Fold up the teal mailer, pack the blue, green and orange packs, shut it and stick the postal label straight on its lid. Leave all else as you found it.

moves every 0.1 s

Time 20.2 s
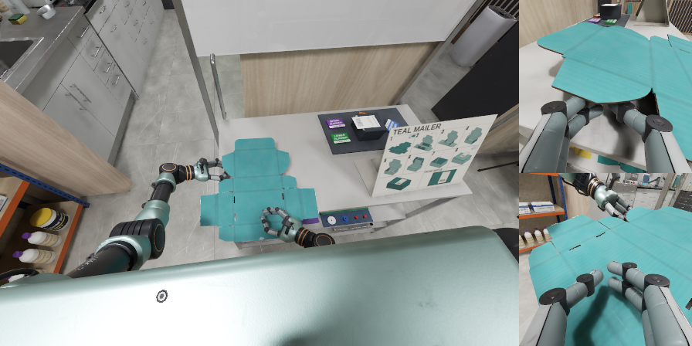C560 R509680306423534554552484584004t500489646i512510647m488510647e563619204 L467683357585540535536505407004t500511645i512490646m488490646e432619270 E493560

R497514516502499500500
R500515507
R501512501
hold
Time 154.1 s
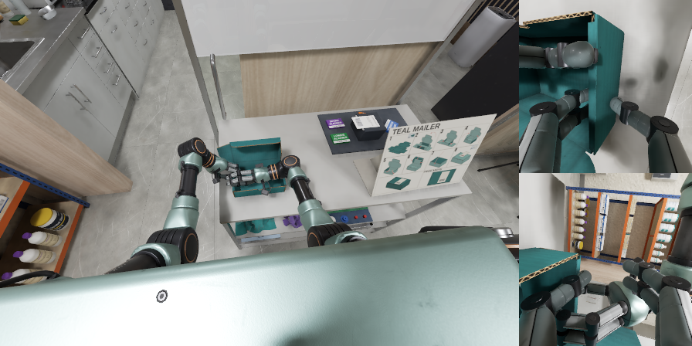C560 R478663333404520482484404479044t500469645i512530647m488530646e549626270 L475681348547588506413547489017t500514644i512480646m488480646e452622266 E493560

R510486502499503498500t500459496i500507500m500507500 Lt500499500i500504499m500504499
R520494503498504498500i500507500
R522509503497503495500t500476494i500508500m500508500
R516516505497502492500t500515502
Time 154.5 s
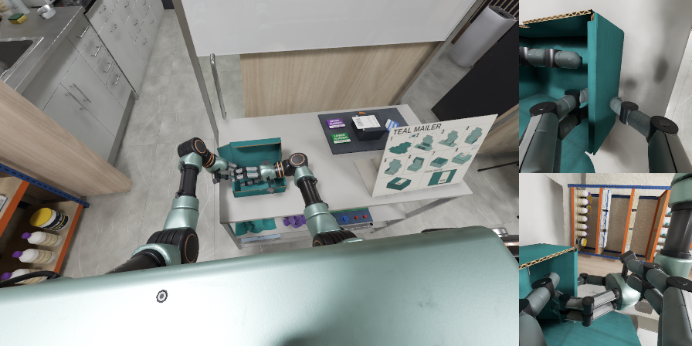C560 R484661333404524486478404483089t500430642i512537647m488537646e553627265 L475681347547588505413547489017t500514644i512480646m488480646e453622265 E493560

R506522504497502491500t500526504 Li500505499m500505499
R499524502498502491500t500526503 Lm500505500
R496523500499501492500t500514501
R495520499500500493500t500506500
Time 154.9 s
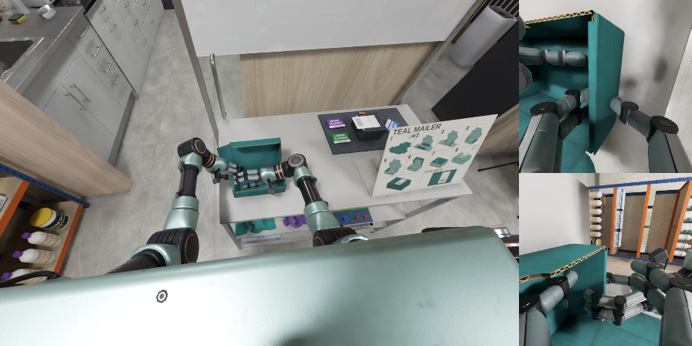C560 R485672335407536487466407486066t500456645i512540647m488540646e553627268 L475681347547588505413547489017t500515644i512480646m488481647e453622265 E493560

R494510499 L502501499500500499500t500498500m500505499
R493502499 L504501499500500498500i500505499
R493499499 L505501500500500498500
R493498498 L505501500500500497500t500497499m500504498
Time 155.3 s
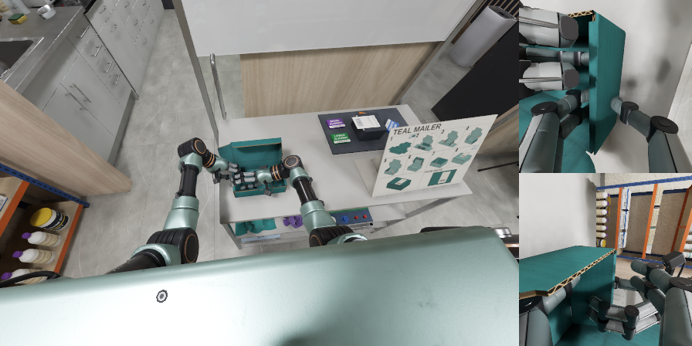C560 R483675335409539487463408486064t500458645i512540647m488540646e551626268 L476680347548587506413549489017t500515644i512481646m488481647e453622265 E493560

R492498498 L506500500501500497500
R491498498500500500500t500501500 L506500499501500497500
R489498498 L507500499500500497500
R489498498t500502500 L507501499500500497500t500497500i500503500m500504499
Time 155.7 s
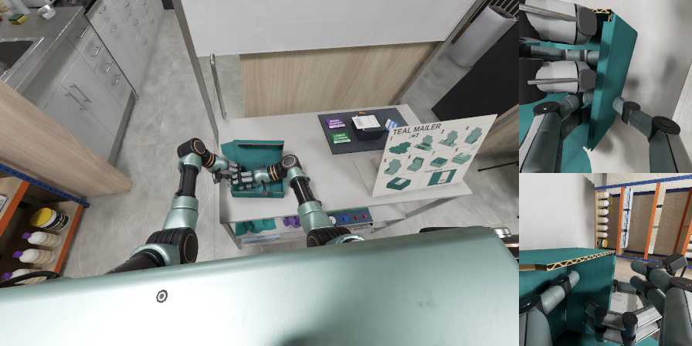C560 R480674334409541487461409486066t500457645i512540647m488540646e548626268 L476680348551586507415551489017t500518645i512484646m488482646e452622265 E493560

R491498498t500503501 L507501498500500497500t500488496i500508498m500509498
Rt500504501 L506502498t500479491i500513495m500514495
L506503498t500476489i500514494m500515494
Rt500505501 L505503498i500512494m500515494
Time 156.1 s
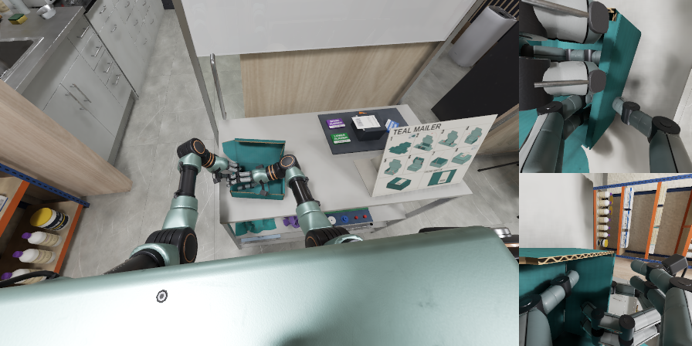C560 R479674334410541487461409486066t500457645i512540647m488540646e548626267 L477680348552585507415552489013t500517644i512488645m488484646e452622265 E493560

L505503497t500478490
Rt500505500
Rt500506500 L505503498i500512495
hold
Rt500506500
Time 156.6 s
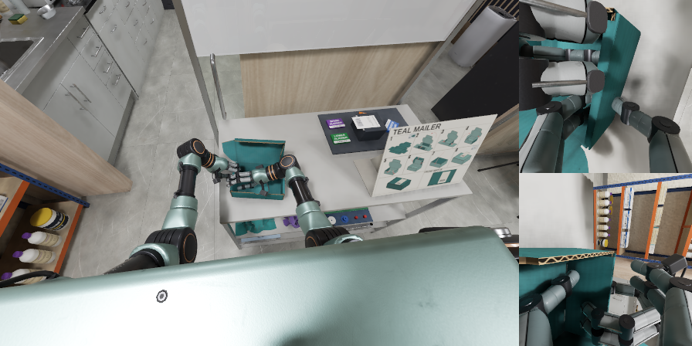C560 R479674334410541488461409486065t500457646i512540647m488540646e548626267 L477680348552585507415552490013t500516644i512488645m488484646e452622265 E493560

hold
R496498499500499502500t500507500 L504503497
R499499501503499501500 L500503497499499501500
R502500503506498499500 L496502496498499504500
R505500504508498497500t500505499 L492501496498500505500
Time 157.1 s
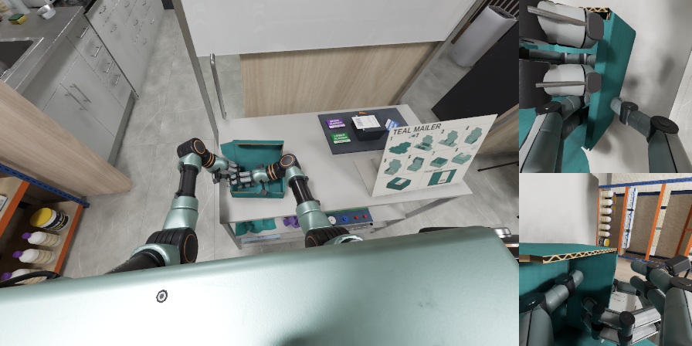C560 R480675335410543488460410482061t500462646i512540647m488540646e548626267 L476680348549587506414550489013t500514644i512486645m488483646e452622265 E493560

R507500504509498496500t500501499 L489501496499500505500t500481491i500515494m500517494
R507501503509498496500t500497500 L488500497499500506500
R507501503508498496500t500495500 L488500497499500507500
R508502504508498496500 L488500497499500506500
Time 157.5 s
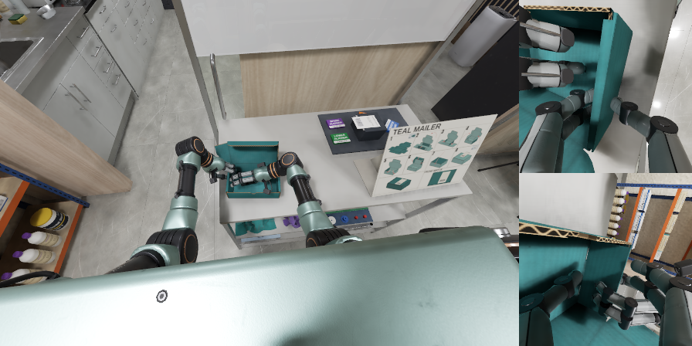C560 R483675337414550492455417468062t500461645i512540647m488540646e548626266 L470680347541591505410541488012t500514644i512486645m488484646e452622265 E493560

R508502504508498496500 L488500497499500506500
R507502504508498496500 L488500497499500507500
R507501503508498496500 L489500497499500506500
R505500502505499497500 L493500498499500504500
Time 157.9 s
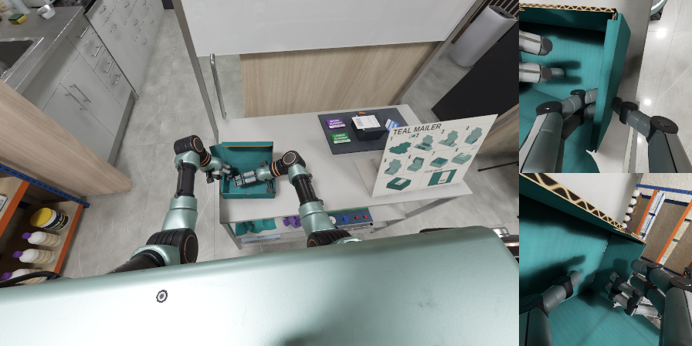C560 R486677339417555495452423458063t500459645i512540647m488540646e549627265 L466680346534594504407534488011t500514644i512487645m488485645e452623264 E493560

hold
L499501499t500480490m500514495
R499499499
hold
hold
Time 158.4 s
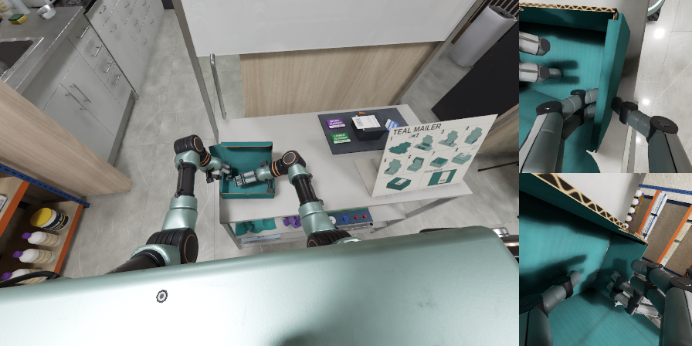C560 R486677339417556496451424457063t500459645i512540647m488540646e549627265 L466680346533594504406533488011t500514644i512487645m488485645e452622265 E493560

hold
R500499498
hold
hold
hold
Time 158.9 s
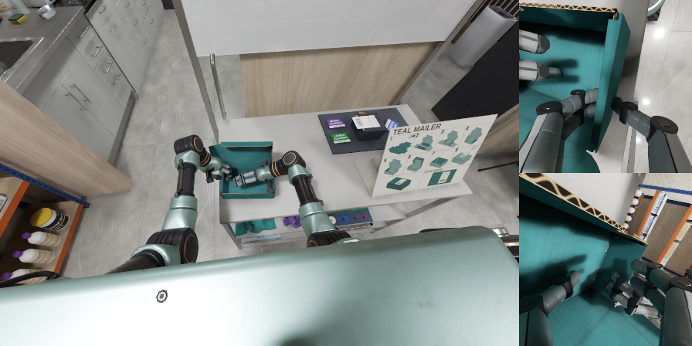C560 R486677339417556496451424457063t500459645i512540647m488540646e549627265 L466680346533594504406533488011t500514644i512487645m488485645e452622265 E493560

R500503500
R500507500 Lt500485493i500511496m500510497
R500507499 L500501499500503500500t500495498i500504499m500504499
R500506499 L500501498500506500500t500501500i500499500m500499500
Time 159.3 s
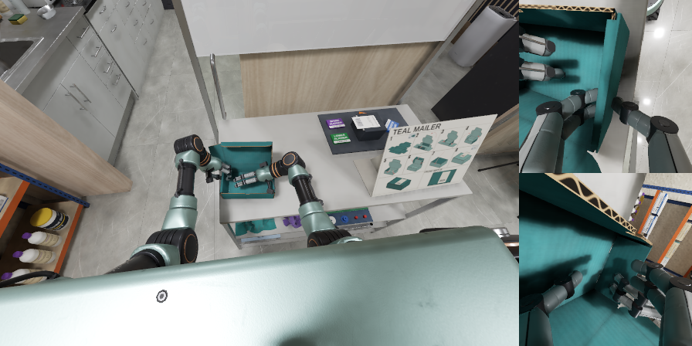C560 R486679340417556496451424457060t500462645i512540647m488540646e549627266 L465680346533594503406533491013t500515644i512487645m488485645e452622265 E493560

R499507498t500497501 L500502498500508500500t500502500i500498500m500498500
R499507498t500494501 L500503498500508500500t500503500i500497500m500496500
R499506497 L500505498t500504500i500496500m500496500
R499505497t500489502 L500506499m500497500
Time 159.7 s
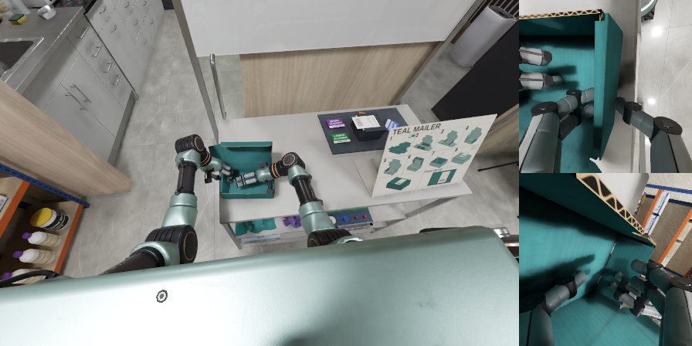C560 R486680340417556497451425456056t500466644i512540647m488540646e549627266 L466682346533594500406533499021t500519644i512481646m488481645e452622267 E493560

Rt500487502 L500508499t500502500
Rt500486502 L500508499
Rt500484502 L499505499i500501499
Rt500483501 L499502499i500502499
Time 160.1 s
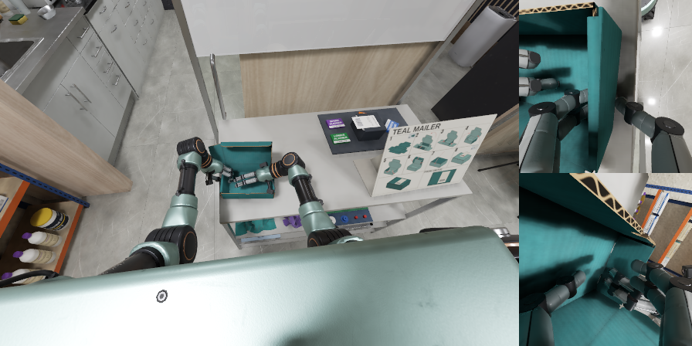C560 R486679340417556496451425456057t500466645i512540647m488540646e549627267 L466684346533594500406533499024t500521644i512480645m488479645e451622267 E493560

Rt500482501 Lm500501500
Rt500481501 Lt500498501i500497501m500502501
Rt500480501 Lm500503501
Rt500478501 Lt500497501m500498501
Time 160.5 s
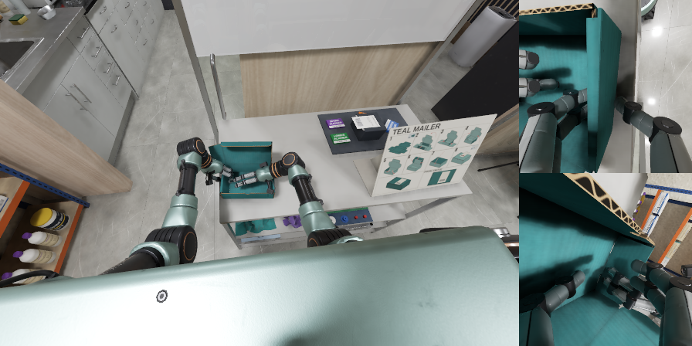C560 R486679340417556496451425456058t500465645i512540647m488540646e549627267 L466684346533594500406533499023t500519645i512478646m488480647e451622267 E493560

Rt500477500 Lt500496500
Rt500477500 L499500500t500497499i500502500m500504499
Rt500476500 Lt500489495i500509497m500513496
Rt500475500 Lt500481491i500517495m500520493
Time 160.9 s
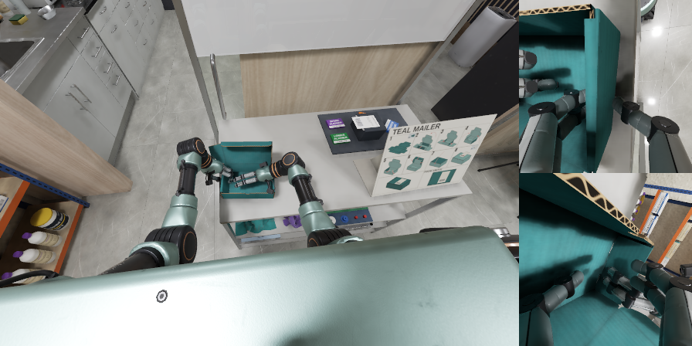C560 R486679340417556496451425456059t500463645i512540647m488540646e549627267 L466685346533594500406533499019t500516644i512480645m488481646e451622267 E493560

Lt500479489i500517494m500520492
Rt500475499 Lt500479490m500519493
Rt500474499 Lt500479490
L499498500
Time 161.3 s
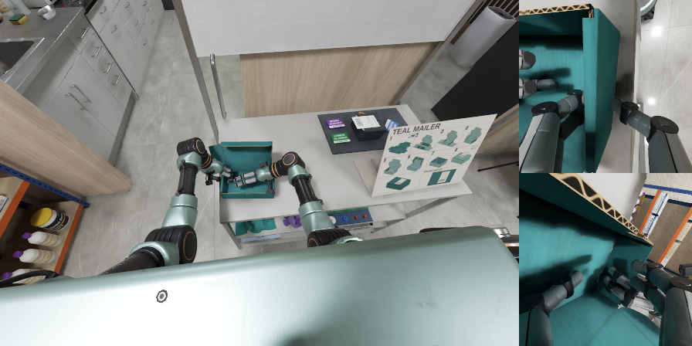C560 R486679340417556496451425456060t500462645i512540647m488540646e549627267 L466685346533594500406533499013t500515644i512484645m488484645e451622267 E493560

L498497500t500479490i500512496
Rt500474499 L497496500
L496495500
L495495500500500500500i500513496m500517494
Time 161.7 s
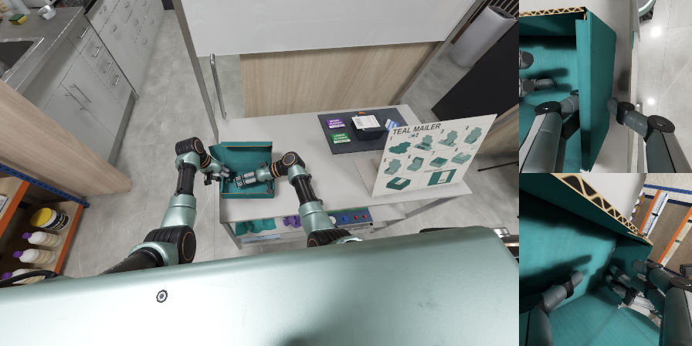C560 R486679340417556496451425457060t500462645i512540647m488540646e549627267 L464684345533594500406533499005t500509643i512487644m488488645e451622266 E493560

L496494500t500483492
L495493500i500512496m500516494
Rt500473499 L495493500i500514495m500517493
L495492501t500483492i500515494m500519492
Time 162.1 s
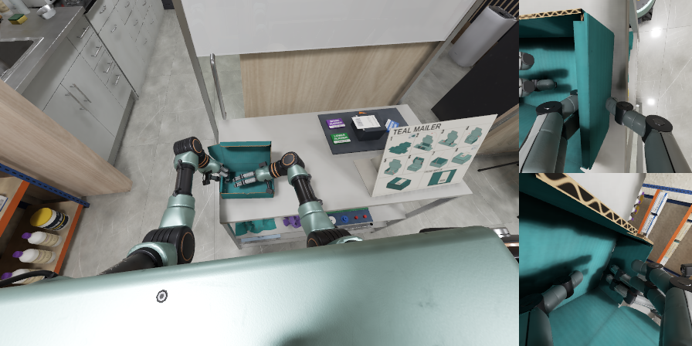C560 R485679340417555496452424456060t500462645i512540647m488540646e549626266 L463684345533594500406533498004t500508643i512486646m488487646e450622266 E493560

L495492501i500516493m500519491
L494492501
hold
Rt500472499 L495493501
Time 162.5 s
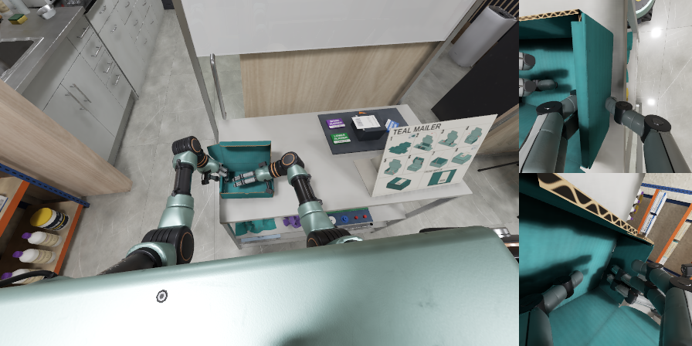C560 R485678340416555496452424456060t500463645i512540647m488540646e549626267 L463683345533594500406533498004t500508643i512486646m488487647e450622266 E493560

hold
hold
hold
L497495501501500497500
Rt500471498 L497495501501499494500
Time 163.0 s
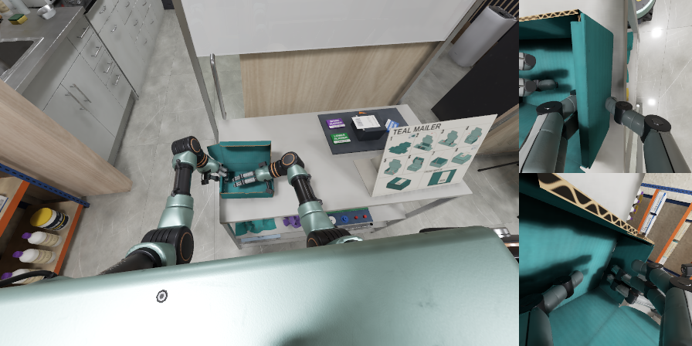C560 R485678340416555496452424456060t500463645i512540647m488540646e549626267 L463683345534594500406534499004t500508643i512486646m488487647e449622266 E493560

L498496501500499492500
L499495501500499492500
L500495501501499492500i500517492m500520490
R505508496t500485501i500499500m500499500 L501495501501499492500
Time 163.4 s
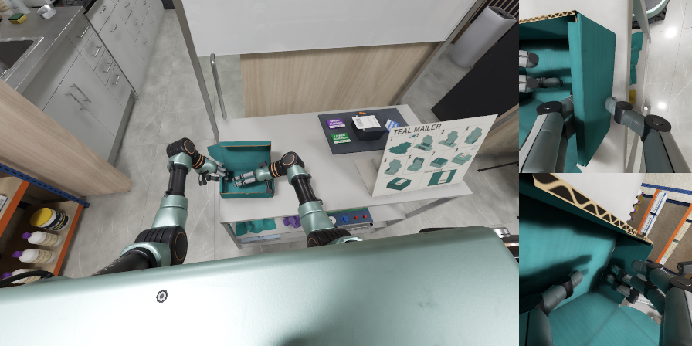C560 R485678340417555496452424456061t500462644i512540647m488540646e549626266 L463683345543590500410543497004t500508643i512486646m488487647e445622266 E493560

R505499495t500498501i500497500m500497500 L501495500501499494500
R506488493t500505500i500493499m500493499 L501494501
R516482490t500515498i500488499m500488499 L504496500t500485492i500518491m500522489
R526478489t500525494i500481497m500481497 L509498499
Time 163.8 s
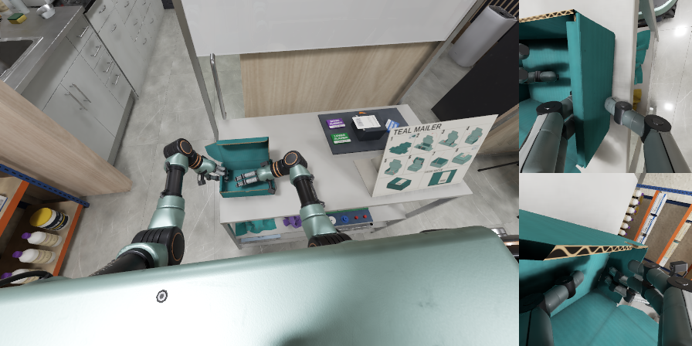C560 R489674338418556496451425457050t500467645i512534646m488533646e550628262 L464682345548588502413548497004t500507643i512486646m488487647e444622265 E493560

R528479489498500503500t500525493i500480496m500481496 L515499498
R524480490497500506500t500494502i500502501m500502501 L520499499
R516482492494501510500 L522499500
R508484494491502513500 L521500500
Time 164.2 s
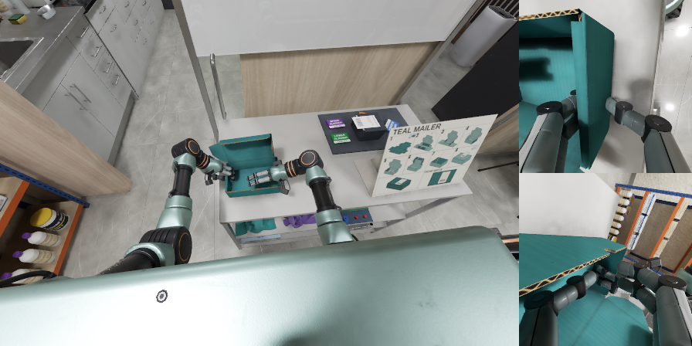C560 R498666334414552495455421460026t500480642i512522645m488523645e560629259 L470682346549587502413549497004t500508643i512487646m488488646e449622266 E493560

R500486494491503514500 L517500499
R494486494491503513500 L512499499
R481487494492502511500 L505498499
R468488494494501509500
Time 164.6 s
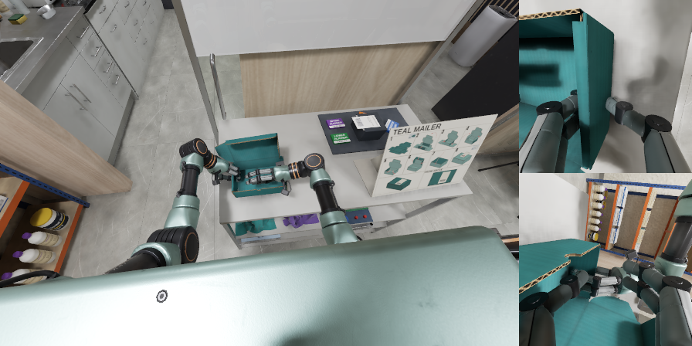C560 R495660332405532492471408474044t500469645i512530646m488530646e560629258 L476682346548587501413548497004t500508643i512487646m488488646e452622266 E493560

R459490494495501509500 L500499499
R459493496495501508500
R468501498
R481508501 Lt500485493m500520490
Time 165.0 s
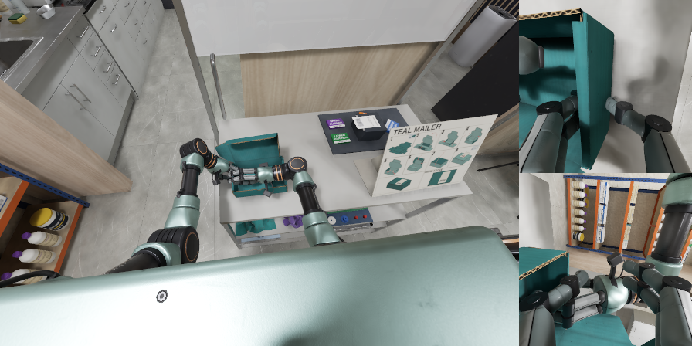C560 R480657330403521491481404481044t500469645i512530646m488530646e550628258 L477682346549587501413549497004t500508643i512487646m488488646e453622266 E493560

R491507501
hold
hold
hold
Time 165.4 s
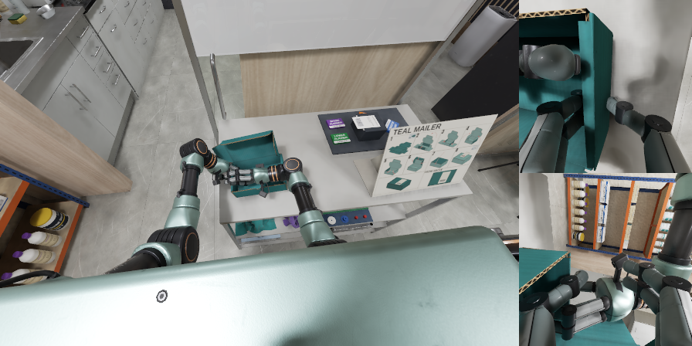C560 R477659331403521491481404481044t500469645i512530646m488530646e548628259 L477682346549587501413549497004t500509644i512487645m488488646e453622265 E493560

hold
hold
L499499498
R501499499
